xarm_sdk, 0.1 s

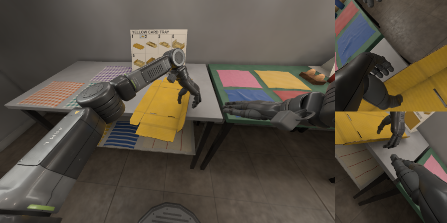R 409 -212 954, 0 0 -100, 93 38 0, 29, tips 56 103 74, 26 140 101, 5 154 102, -18 145 97, -40 123 85. L 597 -38 887, 2 14 -99, 14 98 14, 55, tips 15 -12 125, 21 -83 126, 4 -81 125, -12 -82 122, -27 -82 109. Base. Head 6 36. Camera 164 7 1265, 70 9 -71, 10 -99 -2
right.set_servo_cartesian([409.0, -212.5, 953.5, -179.8, -0.1, 112.2])
right.set_gripper_position(254)
right.move_thumb(56.0, 103.4, 74.2)
right.move_index(26.4, 140.4, 100.8)
right.move_middle(4.7, 153.7, 101.7)
right.move_ring(-17.8, 145.1, 97.3)
right.move_little(-39.5, 122.9, 84.8)
left.set_servo_cartesian([596.6, -37.6, 887.1, 172.0, -0.2, 172.1])
left.set_gripper_position(486)
left.move_thumb(15.0, -12.1, 124.5)
left.move_index(20.9, -82.6, 125.8)
left.move_middle(4.2, -81.5, 125.2)
left.move_ring(-12.5, -82.0, 121.6)
left.move_little(-27.1, -82.1, 109.1)
base.move(0.0, 0.0, 0.0)
head.move(6.1, 35.9)

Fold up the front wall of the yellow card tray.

right.set_servo_cartesian([408.8, -212.5, 953.4, -179.8, -0.1, 112.2])
right.move_index(27.1, 143.1, 97.2)
right.move_middle(4.7, 153.8, 101.7)
right.move_ring(-18.0, 144.3, 97.6)
right.move_little(-39.5, 123.0, 84.6)
left.set_gripper_position(421)
left.move_thumb(15.0, -16.0, 124.5)
left.move_index(20.9, -78.6, 125.8)
left.move_middle(4.2, -76.6, 125.2)
left.move_ring(-12.5, -77.1, 121.6)
left.move_little(-27.1, -77.2, 109.1)
base.move(-0.1, 0.0, 0.0)
